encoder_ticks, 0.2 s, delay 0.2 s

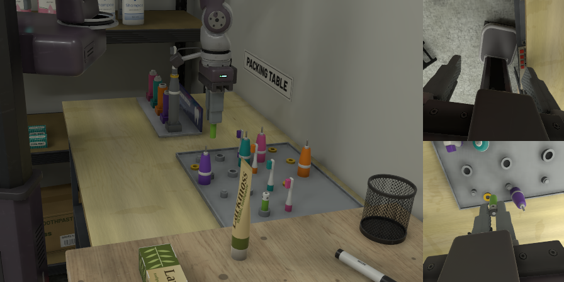R joints 92 15 53 102 -2 9 -22, 50 -475 145, -1 -1 -100, -92 -38 1, 12. L joints -17 8 8 128 0 36 17, 334 102 327, 0 0 -100, 0 -100 0, 94. Torso joints 874. Base. Camera -1050 -503 549, 92 3 -39, 5 -100 5
3092,2216,2648,3214,2025,2151,1796,12,1851,2137,2140,3502,2046,2461,2246,94,874,0,0,2048

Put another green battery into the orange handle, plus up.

2863,2119,2663,3365,2019,2087,2037,0,1852,2137,2140,3502,2048,2461,2244,94,874,0,0,2048
